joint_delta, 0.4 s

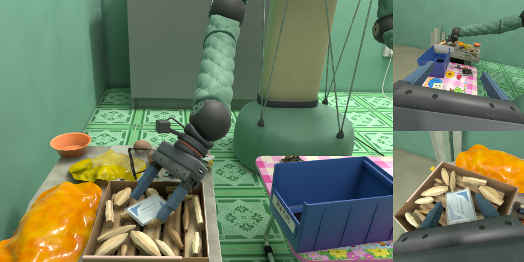R joints 20 16 0 54 150 44 65, 853 -603 77, 48 -58 -65, -77 -64 0, 76. L joints -4 4 -1 93 84 -78 84, 616 74 228, 19 -96 -18, -98 -17 -13, 110. Torso joints 603. Camera 1405 -564 503, -90 8 -43, 6 100 4

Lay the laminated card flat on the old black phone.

R501500500499502500498494
